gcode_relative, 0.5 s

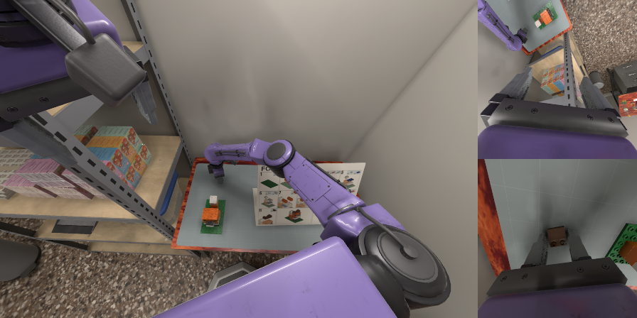R 594 -82 19, 0 0 -100, -100 5 0, 41. L 328 79 620, 26 14 -96, -45 89 1, 94. Base. Camera 122 -26 757, 59 -21 -78, -34 -94 0

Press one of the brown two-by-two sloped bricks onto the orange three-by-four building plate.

T1 G91 G1 X-2.4 Y1.7 Z22.7 A0.0 B0.0 C-0.7 S1.3
